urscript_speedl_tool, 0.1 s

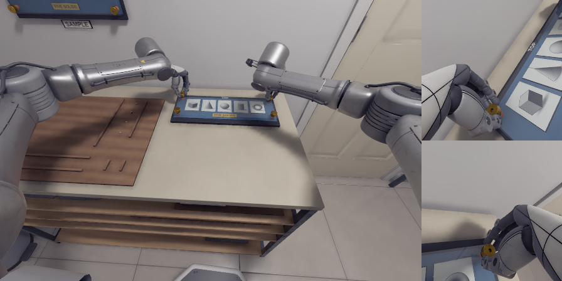R 257 460 665, -1 100 1, 68 0 74, 17, tips 16 33 134, 26 67 135, 7 66 134, -11 45 62. L -128 460 687, -1 100 -1, -52 -1 -85, 17, tips 16 -35 134, 25 -67 135, 7 -69 135, -11 -45 61. Base. Camera 508, 0 75 66, 100 0 0

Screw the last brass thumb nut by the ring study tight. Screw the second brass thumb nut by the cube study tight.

speedl(in_tool([0.002, 0.000, 0.011, -0.03, 0.03, 1.48]), a=5) # right
rq_move(250) # right
set_thumb([0.000, -0.031, 0.008]) # right
set_index([0.003, 0.020, 0.001]) # right
set_middle([0.002, 0.016, 0.004]) # right
set_ring([0.000, 0.000, 0.000]) # right
speedl(in_tool([0.003, -0.002, -0.008, 0.02, 0.02, 1.54]), a=5) # left
rq_move(250) # left
set_thumb([-0.001, 0.032, 0.011]) # left
set_index([0.003, -0.027, 0.007]) # left
set_middle([0.001, -0.014, 0.003]) # left
set_ring([0.000, 0.000, 0.000]) # left
set_base([0.000, 0.000, 0.00])
